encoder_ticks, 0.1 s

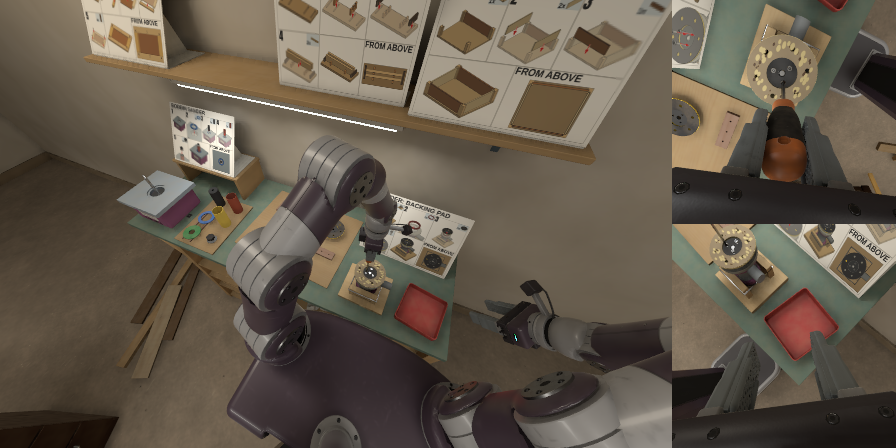R joints 41 7 24 130 62 41 29, 325 -247 376, 33 47 -82, 81 -58 -1, 50. L joints -17 16 32 101 0 30 120, 400 81 327, 1 0 -100, -98 -22 -1, 33. Torso joints 969. Base. Camera 10 30 977, 55 25 -80, 42 -91 0
2509,2132,2326,3529,2751,2509,2378,50,1850,2229,2414,3199,2049,2392,3411,33,969,0,0,2048

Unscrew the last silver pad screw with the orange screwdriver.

2509,2132,2326,3529,2750,2509,2379,50,1847,2231,2414,3198,2046,2390,3741,0,969,0,0,2048
